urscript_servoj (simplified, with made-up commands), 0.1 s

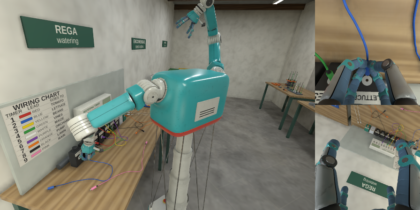R joints 132 64 -41 90 114 -116 -26, 287 -183 875, 57 28 -77, -26 95 15, 126, tips 0 -73 123, 72 0 123, 0 72 123, -72 0 123. L joints 9 69 -46 93 49 -53 28, 344 520 66, 18 14 -97, -98 10 -17, 7, tips 0 7 120, 8 0 121, 0 -13 124, -13 0 124. Torso joints 666. Base. Camera -561 677 777, 73 -58 -36, -60 -80 5
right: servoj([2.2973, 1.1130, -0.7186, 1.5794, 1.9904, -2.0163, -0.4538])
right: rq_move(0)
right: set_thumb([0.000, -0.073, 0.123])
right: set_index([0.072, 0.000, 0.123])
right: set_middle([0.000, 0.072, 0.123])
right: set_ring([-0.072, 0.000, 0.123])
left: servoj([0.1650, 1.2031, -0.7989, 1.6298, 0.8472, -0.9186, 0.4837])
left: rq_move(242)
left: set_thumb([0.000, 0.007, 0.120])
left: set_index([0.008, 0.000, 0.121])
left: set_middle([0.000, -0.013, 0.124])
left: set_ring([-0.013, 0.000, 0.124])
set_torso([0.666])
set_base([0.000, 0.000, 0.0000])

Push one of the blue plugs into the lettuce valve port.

right: servoj([2.2967, 1.1138, -0.7182, 1.5816, 1.9911, -2.0159, -0.4529])
left: servoj([0.1902, 1.2000, -0.8227, 1.5962, 0.8631, -0.9006, 0.4708])
left: rq_move(255)
left: set_thumb([0.000, -0.006, 0.112])
left: set_index([-0.014, 0.000, 0.105])
left: set_middle([0.000, 0.016, 0.103])
left: set_ring([0.016, 0.000, 0.104])
set_base([0.000, 0.000, -0.0002])
